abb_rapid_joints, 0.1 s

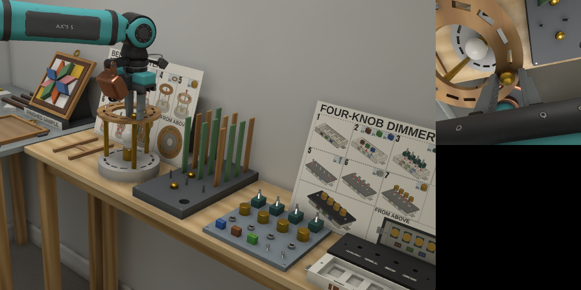R joints 26 2 94 0 84 164, 615 -266 200, 0 0 -100, -16 -99 0, 31. Camera -409 -1043 619, 83 42 -36, 47 -88 7
MoveAbsJ [25.6,1.5,94.0,0.0,84.2,163.8], vmax, fine, tool0;
g_MoveTo 30.5;

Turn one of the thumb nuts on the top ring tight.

MoveAbsJ [25.6,1.5,94.0,0.1,84.3,161.8], vmax, fine, tool0;
